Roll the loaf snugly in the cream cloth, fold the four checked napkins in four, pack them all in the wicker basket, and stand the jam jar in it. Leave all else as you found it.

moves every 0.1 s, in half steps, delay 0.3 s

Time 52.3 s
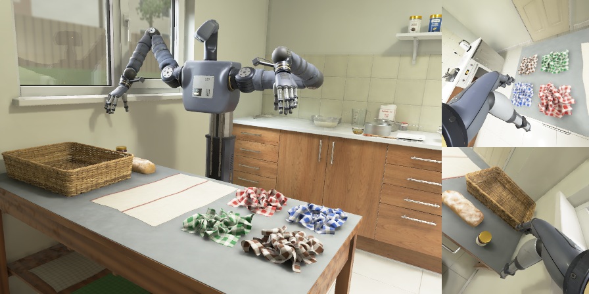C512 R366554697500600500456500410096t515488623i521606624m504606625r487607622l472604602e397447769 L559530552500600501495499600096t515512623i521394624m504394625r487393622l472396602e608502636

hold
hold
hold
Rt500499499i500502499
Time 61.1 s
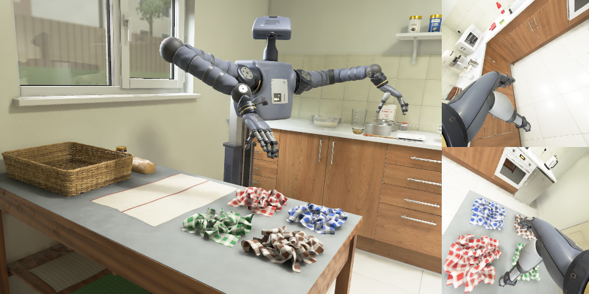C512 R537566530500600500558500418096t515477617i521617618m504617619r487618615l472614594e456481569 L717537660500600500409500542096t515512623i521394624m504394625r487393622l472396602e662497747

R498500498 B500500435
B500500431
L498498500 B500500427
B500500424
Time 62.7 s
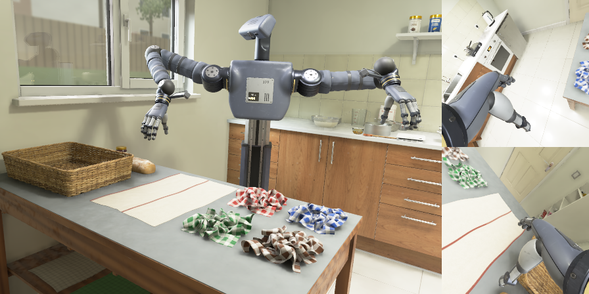C512 R438566591500600500473500404096t515477617i521617618m504617619r487618615l472614594e418480677 L652537532500600500476500597096t515512623i521394624m504394625r487393622l472396602e686498630

B500500436
B500500442
L502500502 B500500447
B500500453
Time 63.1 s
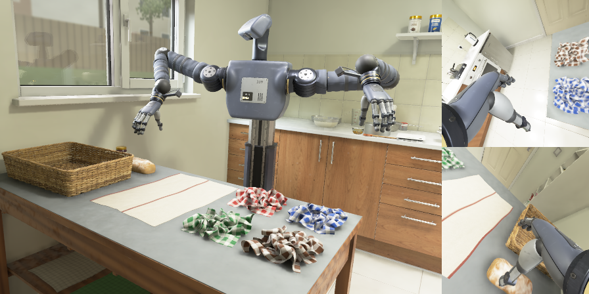C512 R426566617500600500453500412096t515477617i521617618m504617619r487618615l472614594e425480706 L622537513500600500497500600096t515512623i521394624m504394625r487393622l472396602e676498601

B500500460
R502500498 B500500467
B500500473
L502500500 B500500480
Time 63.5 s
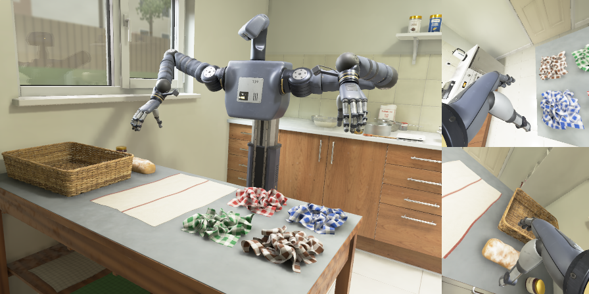C512 R420566635500600500441500419096t515477617i521617618m504617619r487618615l472614594e433480726 L600537505500600500511500599096t515512623i521394624m504394625r487393622l472396602e664498582

B500500488
R500500498 L502500500
L502500500
hold
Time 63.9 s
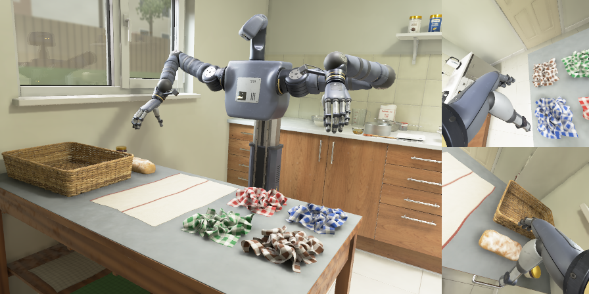C512 R418566646500600500434500425096t515477617i521617618m504617619r487618615l472614594e439481736 L586537501500600500520500598096t515512623i521394624m504394625r487393622l472396602e657497573

hold
hold
R496508498 L490508510500502500500
R492518496500498500500 L478518522500506500500
R486528494500496500500 L465530535500510500500
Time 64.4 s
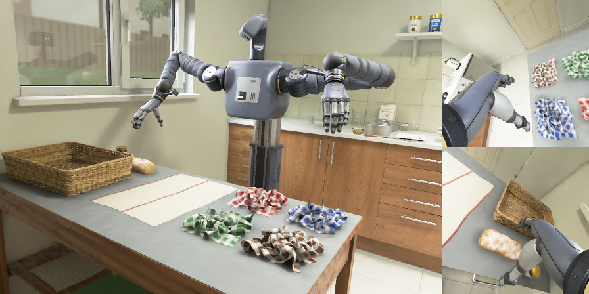C512 R418566646500600500434500425096t515477617i521617618m504617619r487618615l472614594e439481736 L586537501500600500520500598096t515512623i521394624m504394625r487393622l472396602e656497572

R480534490500494500500 L457536543500512500500
R480538488500494500500 L451540547500514500500
R480538490500494500500 L451540547500516500500
R480538490 L451542547500514500500
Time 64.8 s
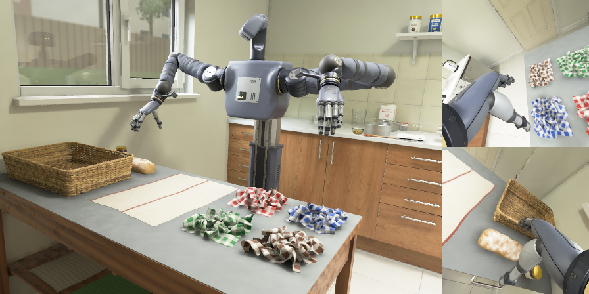C512 R417570645500600500435500424096t515477617i521617618m504617619r487618615l472614594e437484735 L582541506500600500524500597096t515512623i521394624m504394625r487393622l472396602e657497572

R480536490500496500500 L453542549500514500500
R480538490500494500500 L453540549502514500500
R480538490500494500500 L453540547502514500500
R480538488500494502500 L451540547500514502500
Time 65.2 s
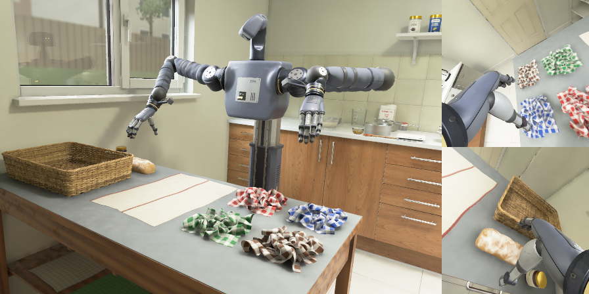C512 R412578643500600500438500422096t515477617i521617618m504617619r487618615l472614594e432490732 L571550516500600500534500594096t515512623i521394624m504394625r487393622l472396602e655500570

R482538490 L451540547500514502500
R486540492500496500500 L455540547500512500500
R488540494 L457538543500510500500
R492542496 L461536541500508500500
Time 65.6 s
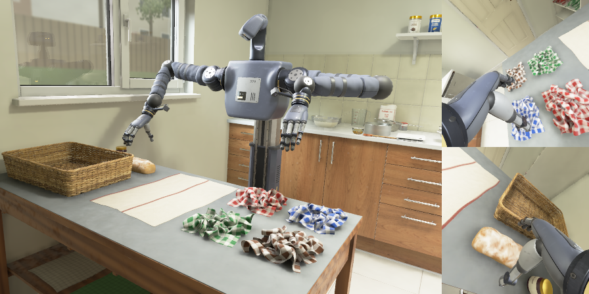C512 R408585641500600501441501419096t515477617i521617618m504617619r487618615l472614594e428496729 L562557525500600500543500590096t515512623i521394624m504394625r487393622l472396602e652508565

R498546498 L463534541500508500500
R500548500 L465534541500506500500
R500548500 L465534539500506500500
R498548500 L463536539500506500500
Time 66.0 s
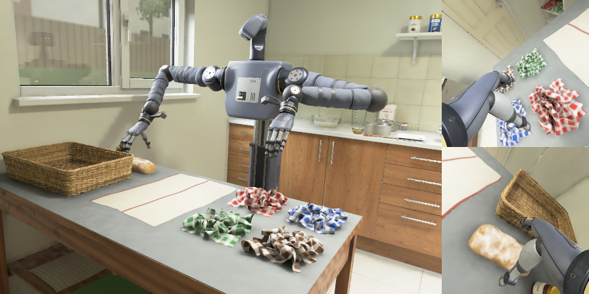C512 R405594639500600501443501418096t515477617i521617618m504617619r487618615l472614594e426503726 L553566535500600500550500587096t515512623i521394624m504394625r487393622l472396602e646520560

R498546498 L465534537502506500500
R500536500 L473526531
R500526500 L480520522500504500500
R500514500 L490510512
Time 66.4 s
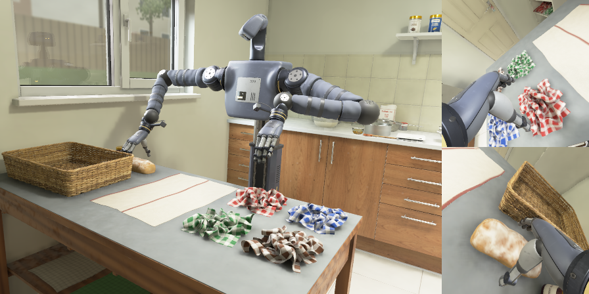C512 R405606639500600501443501418096t515477617i521617618m504617619r487618615l472614594e424510724 L544574544500600500555500584096t515512623i521394624m504394625r487393622l472396602e638532557

L498504504
hold
hold
Rt500503502i500495503m500496503r500495503l500497503
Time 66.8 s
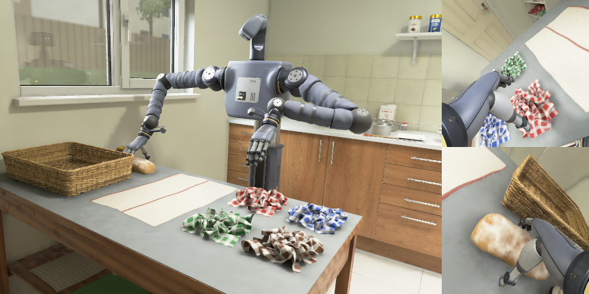C512 R405612639500600501443501418096t515477617i521617618m504617619r487618615l472614594e423514722 L539579549500600500557500582096t515512623i521394624m504394625r487393622l472396602e634539557

Rt500505502m500495503r500494504l500496504
Rt500505502i500495503m500494503r500494503l500496504
Ri500495503m500494503r500494503l500496503
Ri500496503m500495503r500495503l500493505
Rt501501501i500495503m500496503r500496502l500493505
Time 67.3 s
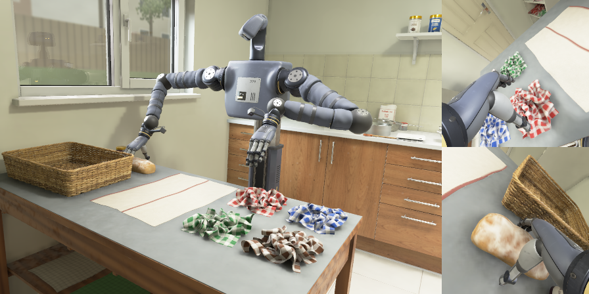C512 R405612639500600501443501418096t515479618i521613620m504614621r487615617l472612597e423514722 L539579549500600500557500582096t515512623i521394624m504394625r487393622l472396602e634539557

Rt500496498i500494502m500495501r500495501
Rt500496498i500498501m500494501r500495501l500497502
Rm500495500r500494501
Ri500502499m500495500r500494500
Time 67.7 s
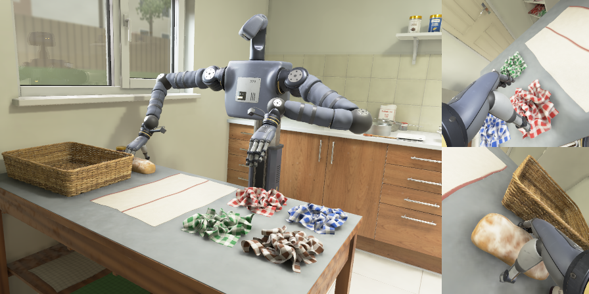C512 R405612639500600501443501418096t515483620i521609623m504608625r487608621l472605602e423514722 L539579549500600500557500582096t515512623i521394624m504394625r487393622l472396602e634539557

Rm500495500l500497502
Rt500504501i500498500m500500501r500498500
Rt500508503i500497501m500500501
Rt500511504i500496501m500499500
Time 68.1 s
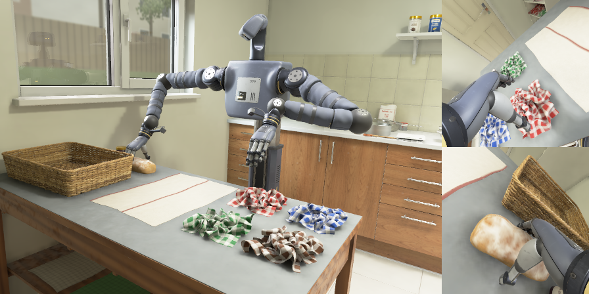C512 R405612639500600501443501418096t515479618i521606624m504602625r488601622l472602604e423514722 L539579549500600500557500582096t515512623i521394624m504394625r487393622l472396602e634539557

Rt500510503i500497501
Rt500509503i500497501m500497500r500498500l500499501
Rt500507502i500498501m500497500r500497500l500498501
Ri500497501m500497500
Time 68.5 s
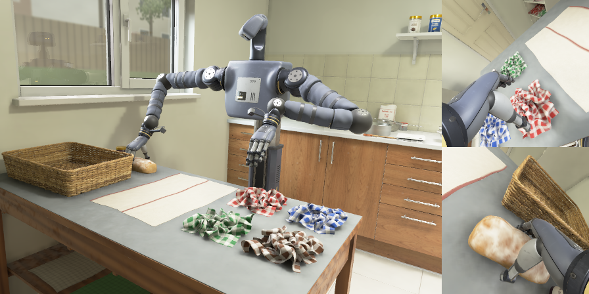C512 R405612639500600501443501418096t515486621i521600626m504600626r488599622l472599605e423514722 L539579549500600500557500582096t515512623i521394624m504394625r487393622l472396602e634539557

Ri500495501m500497500r500498500l500499501
R500500500t500507502i500491501m500489499r500496500l500497501
Rt500511504i500487500r500491500l501493503
Rt500513504m500493500
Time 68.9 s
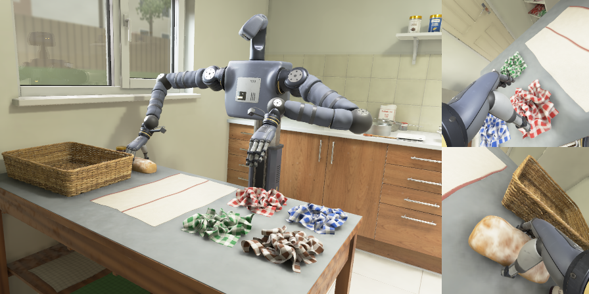C512 R405612639500600501443501418091t515492623i521599626m504597626r488597622l472597606e424514722 L539579549500600500557500582096t515512623i521394624m504394625r487393622l472396602e634539557

Rt500516504i500494499m500496500r500499500
Rt500515503i500498499r500499500
R500496498
R500488498498498500500
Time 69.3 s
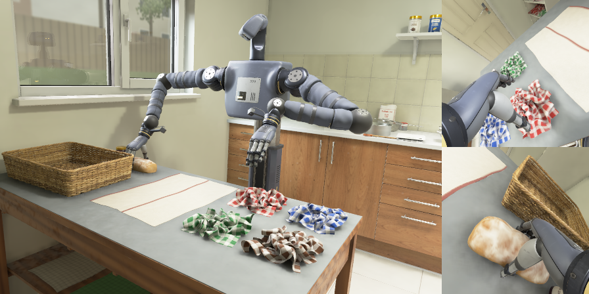C512 R405612639500600501443501418088t515489623i521592627m504592625r488592621l473591609e424513722 L539579549500600500557500582096t515512623i521394624m504394625r487393622l472396602e634539557

R502476496t500513503i500495501m500495500
R502468496
R504464496
R506464494t498512503i500493501m500494500
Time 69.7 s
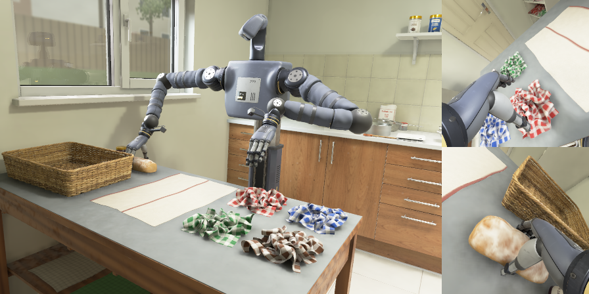C512 R405611639500600500443501418087t515492624i521594625m504594625r487593621l473590609e424513722 L539579549500600500557500582096t515512623i521394624m504394625r487393622l472396602e634539557

R512468488
R522474478
R533480467
R541482459
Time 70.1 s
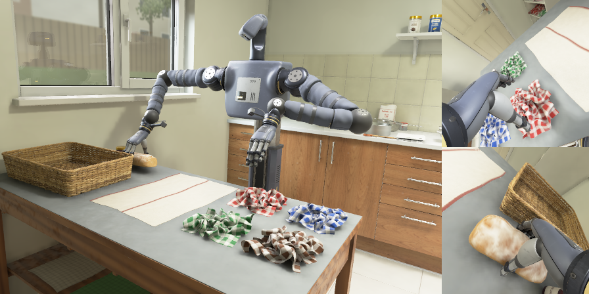C512 R406604638500600500444500417088t516491624i521594626m504594625r487593621l473590609e424509724 L539579549500600500557500582096t515512623i521394624m504394625r487393622l472396602e634539557

R547484455
R547484455
R547484455
R545484453
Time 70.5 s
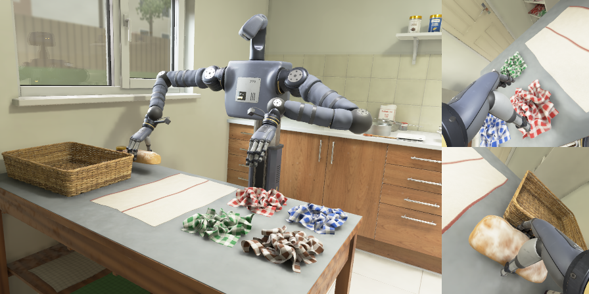C512 R412599632500600500444500417087t515491624i521594626m504594625r487593621l473590609e423511722 L539579549500600500557500582096t515512623i521394624m504394625r487393622l472396602e634539557

R547488451
R549494449e491550454
R549498447e491550450
R549502445e495556442
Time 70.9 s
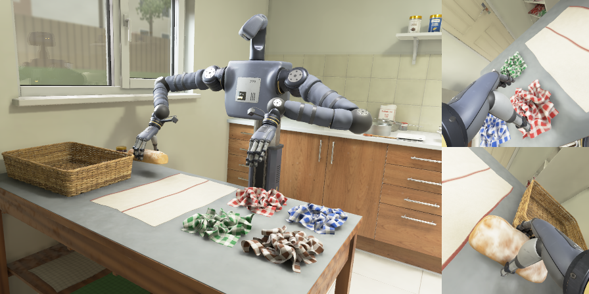C512 R422596622500600500444500417087t515491624i521594626m504594625r487593621l473590609e422520717 L539579549500600500557500582096t515512623i521394624m504394625r487393622l472396602e634539557

R549504443e499558438 Le498494496
R549504443
R549504443
R549502443
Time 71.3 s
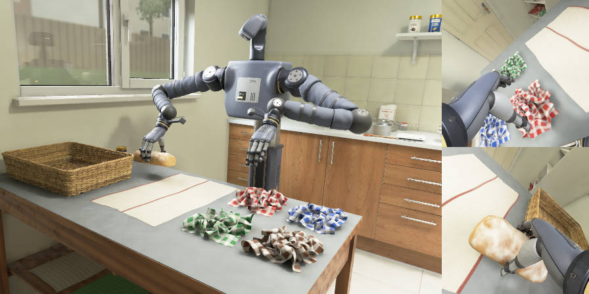C512 R433596610500600500444500417087t515491624i521594626m504594626r487593621l473590609e420531706 L539579549500600500557500582096t515512623i521394624m504394625r487393622l472396602e634539557

R549502443
R549504443
R549502443
R549502443e522532427
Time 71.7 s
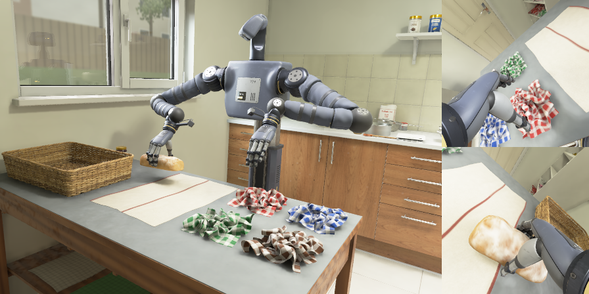C512 R443597598500600500444500417087t515491624i521594626m504594626r487593621l473590609e421543691 L539579549500600500557500582096t515512623i521394624m504394625r487393622l472396602e634538556

R551504443e524526427
R549504445e526524429
R541508451e527522439 L500500500
R533510457t499511502m501494500
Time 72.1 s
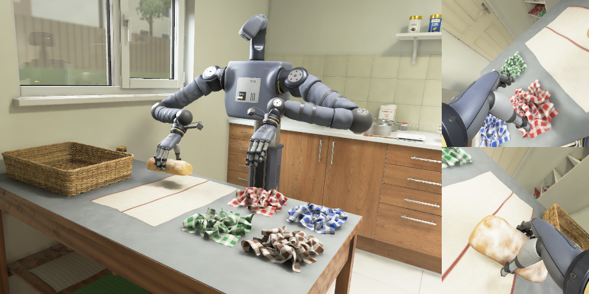C512 R454598585500600500444500417087t515491624i521594626m504594626r487593621l473590609e426552676 L539579549500600500557500582096t515512623i521394624m504394625r487393622l472396602e634538556

R523516465
R515520474
R513522476
R513520476
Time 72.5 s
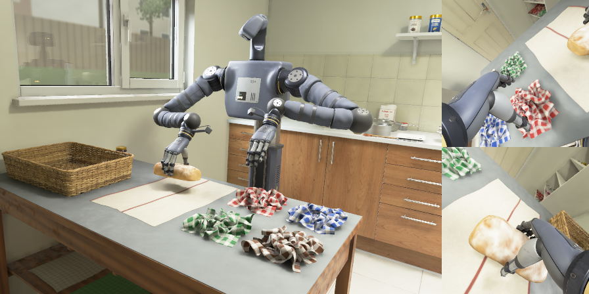C512 R463600574500600500444500417087t515491624i521594626m504594626r487593621l473590609e431557663 L539579549500600500557500582096t515512623i521394624m504394625r487393622l472396602e634538556

R510516480
R506512488
R504506494
hold
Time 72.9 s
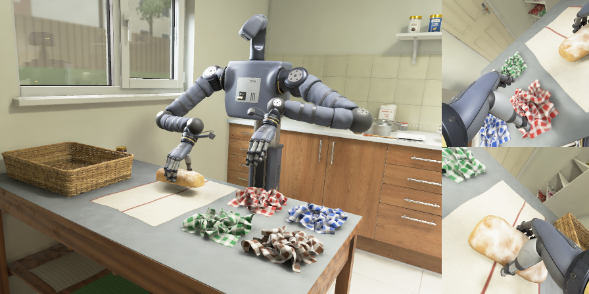C512 R466604569500600500444500417087t515491624i521593626m504593626r487593621l473590609e436559657 L539579549500600500557500582096t515512623i521394624m504394625r487393622l472396602e633538556

hold
hold
hold
hold
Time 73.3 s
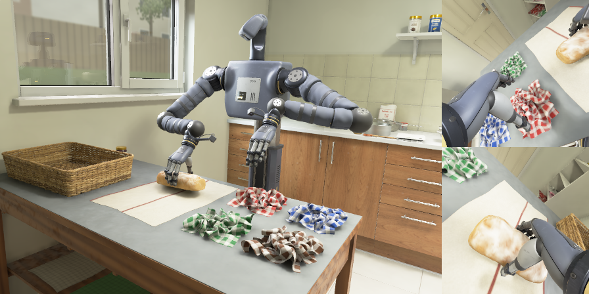C512 R467606567500600500444500417087t515491624i521593626m504593626r487593621l473590609e437560656 L539579549500600500557500582096t515512623i521394624m504394625r487393622l472396602e633538556

R500502498
R500506494
R500508494r501497501
R500508494500500502500
R500508494
R502508494r500499500
R500508496
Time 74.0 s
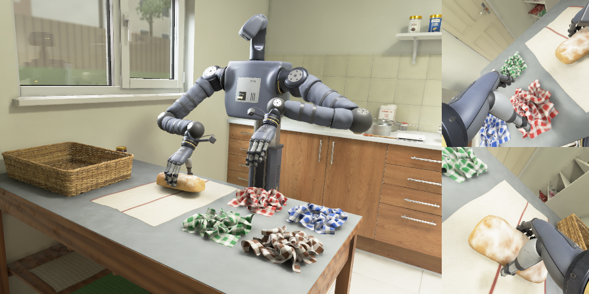C512 R467608566500600500444500417087t515491624i521593626m504593626r488593622l473590609e437560656 L539579549500600500557500582096t515512623i521394624m504394625r487393622l472396602e634538556

R500508498
R500508498
R500508500
hold
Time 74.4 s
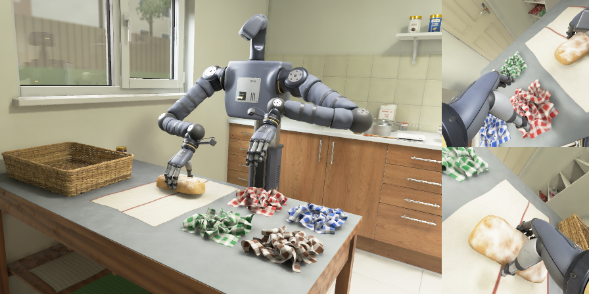C512 R467610564500600500444500417087t515491624i521593626m504593626r488593622l473590609e439561655 L539579549500600500557500582096t515512623i521394624m504394625r487393622l472396602e634538556

R500502502
hold
hold
Rt500509502i499495500m500496500
Rt500503501i500498500m500498500r500499500
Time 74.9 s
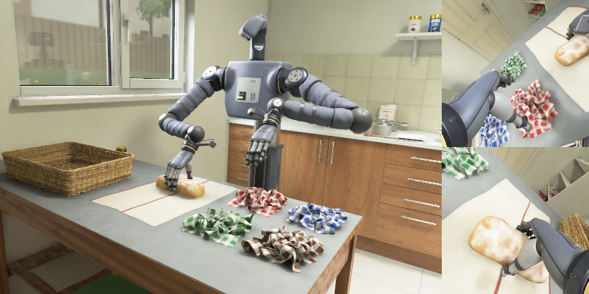C512 R467611564499600500444500417087t515491624i521593626m504593626r488593622l473590609e439562655 L539579549500600500557500582096t515512623i521394624m504394625r487393622l472396602e634538556

R500502500t500499500i500501500m500501500r500501500l500501500
Rt500499499i500502500m500502500r500502500l500502499
Rt500498499i500503500m500503500r500504500l500503499
Rt500497499i500501501m500504500r500504500l500503499
Rt500491496i500512497m500515498r500513498l499516492
Rt498489494i500518493m500518495r500517495l500518490
Rt500493496i500515493m500514495r500515495l500513492
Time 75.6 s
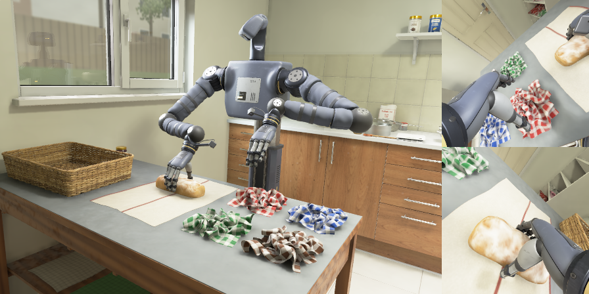C512 R467612564499600500444500417092t515488623i521596626m504596626r488596622l473590609e439562655 L539579549500600500557500582096t515512623i521394624m504394625r487393622l472396602e634538556

Rt500498498
R500500500t502501500l499504497
Rt502501500
hold
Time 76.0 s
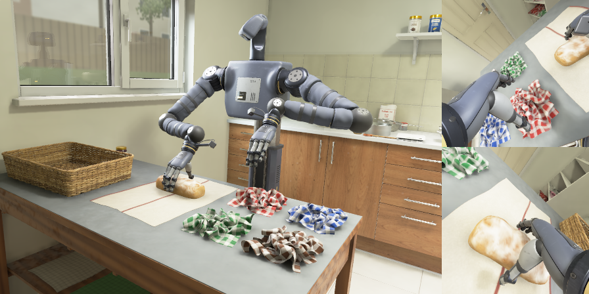C512 R467612564499600500444500417096t514478618i521612620m504613622r488613618l473606601e439562655 L539579549500600500557500582096t515512623i521394624m504394625r487393622l472396602e634538556

Rt499500500
hold
hold
R500492502
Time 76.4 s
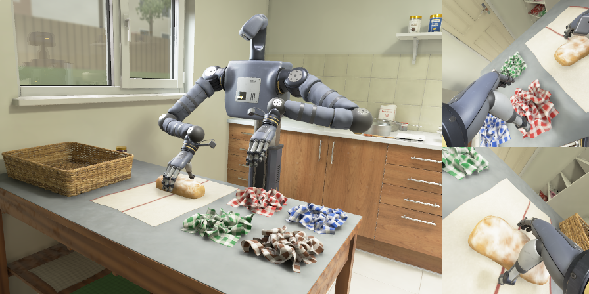C512 R467612564499600500444500417096t516479618i521614619m504615620r488615617l473606601e439562655 L539579549500600500557500582096t515512623i521394624m504394625r487393622l472396602e634538556

R500482502500502500500
R500468502e490486496
R500460502e488484494
R498456502e488486496
R500458502500500498500l499504497e490488496
